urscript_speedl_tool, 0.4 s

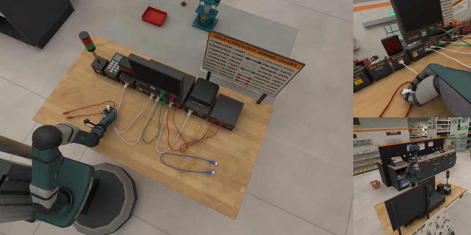R -415 1227 509, -31 48 82, 94 0 35, 3, tips 16 34 124, 16 59 126, 7 44 69. Base. Camera 2088, 0 94 35, 100 0 0

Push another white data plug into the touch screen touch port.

speedl(in_tool([0.038, 0.008, -0.031, -0.02, 0.00, 0.01]), a=5)
rq_move(255)
set_thumb([0.000, 0.000, 0.000])
set_index([0.000, 0.000, 0.000])
set_middle([0.000, 0.000, -0.009])
set_base([0.000, 0.000, 0.000])
